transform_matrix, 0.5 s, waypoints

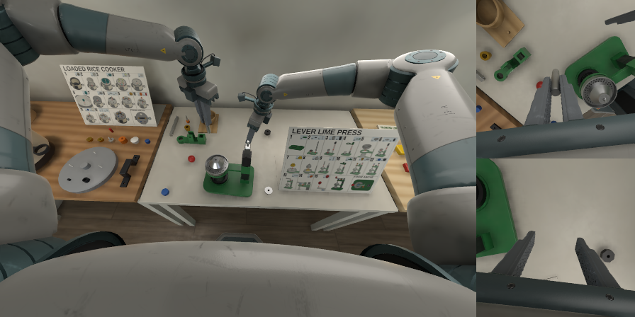R 617 -41 128, 6 14 -99, 92 -39 0, 72. L 581 149 253, 1 -1 -100, -54 -84 0, 15. Base. Camera 126 3 703, 53 2 -85, 4 -100 0
right matrix: 0.383 0.921 0.065 0.617 0.910 -0.388 0.144 -0.041 0.158 0.004 -0.987 0.128; gripper: 0.072
left matrix: 0.842 -0.540 0.013 0.581 -0.540 -0.842 -0.009 0.149 0.015 0.001 -1.000 0.253; gripper: 0.015
base: 0.000 0.000 0.000

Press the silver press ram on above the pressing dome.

right matrix: 0.383 0.921 0.067 0.618 0.910 -0.389 0.143 -0.041 0.158 0.006 -0.987 0.128
left matrix: 0.822 -0.569 0.003 0.457 -0.569 -0.822 -0.009 0.107 0.008 0.006 -1.000 0.281; gripper: 0.000
